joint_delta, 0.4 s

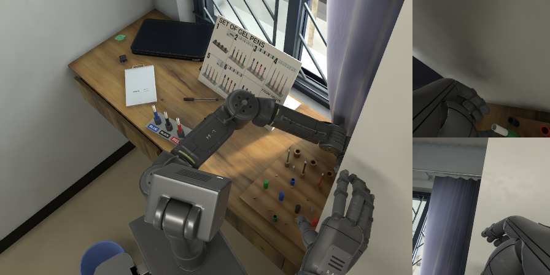R joints 55 143 14 123 -6 22 -153, 237 -122 1640, 53 74 -42, 65 -3 76, 81, tips 13 -10 103, 18 89 104, 3 90 105, -11 90 102, -24 88 86. L joints 93 25 -116 72 82 -34 30, 657 92 1023, 0 0 -100, -90 45 0, 19, tips 12 -24 104, 20 -56 105, 6 -55 106, -8 -34 55, -18 -33 50. Torso joints 842. Base. Camera 5 -276 2165, 22 53 -82, 87 -49 -8

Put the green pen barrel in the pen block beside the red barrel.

Rt500500500 L478496496489482519508501t500500500m500500500r500501500l500500500 B500500500
